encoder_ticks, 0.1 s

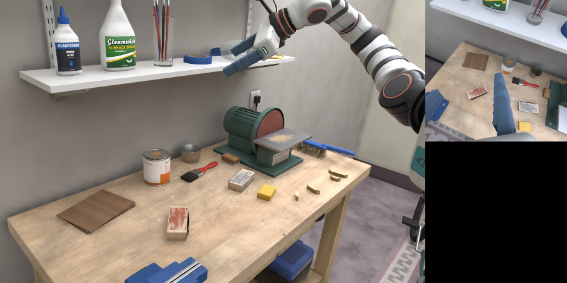R joints 33 112 113 -103 78 30, 407 -394 521, 69 -46 -56, -33 -89 32, 96. Torso joints 928. Camera 600 435 620, -16 -91 -38, -99 15 6
2428,3319,3339,881,2941,2385,96,928

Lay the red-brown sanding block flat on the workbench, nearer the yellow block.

2423,3321,3333,883,2935,2392,96,928
